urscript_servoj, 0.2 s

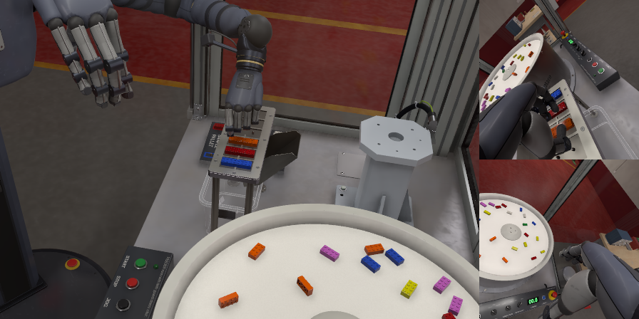R joints 118 10 -80 65 -102 94 -126, 611 -11 1379, 0 0 -100, 100 0 0, 96, tips 15 -12 123, 21 106 124, 4 106 125, -13 107 122, -28 104 102. L joints -13 65 16 105 98 -70 -50, 428 405 999, 5 -6 -100, -60 80 -8, 12, tips 18 -28 106, 18 -66 108, 6 -43 74, -10 -40 66, -21 -39 60. Torso joints 783. Base. Camera 1146 -297 1721, -55 56 -62, 68 73 6
servoj([2.0606, 0.1786, -1.3919, 1.1373, -1.7734, 1.6413, -2.2040]) # right
rq_move(0) # right
set_thumb([0.015, -0.012, 0.123]) # right
set_index([0.021, 0.106, 0.124]) # right
set_middle([0.004, 0.106, 0.125]) # right
set_ring([-0.013, 0.107, 0.122]) # right
set_little([-0.028, 0.104, 0.102]) # right
servoj([-0.2202, 1.1367, 0.2866, 1.8248, 1.7074, -1.2188, -0.8712]) # left
rq_move(224) # left
set_thumb([0.018, -0.028, 0.106]) # left
set_index([0.018, -0.066, 0.108]) # left
set_middle([0.006, -0.043, 0.074]) # left
set_ring([-0.010, -0.040, 0.066]) # left
set_little([-0.021, -0.039, 0.060]) # left
set_torso([0.783])
set_base([0.000, 0.000, 0.0000])

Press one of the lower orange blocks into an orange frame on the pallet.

servoj([-0.2106, 1.1134, 0.2469, 1.8024, 1.6876, -1.1970, -0.9012]) # left
rq_move(227) # left
set_thumb([0.018, -0.029, 0.106]) # left
set_index([0.017, -0.066, 0.108]) # left
set_middle([0.006, -0.043, 0.075]) # left
set_ring([-0.010, -0.041, 0.065]) # left
set_little([-0.021, -0.039, 0.059]) # left
set_base([0.000, 0.000, -0.0004])
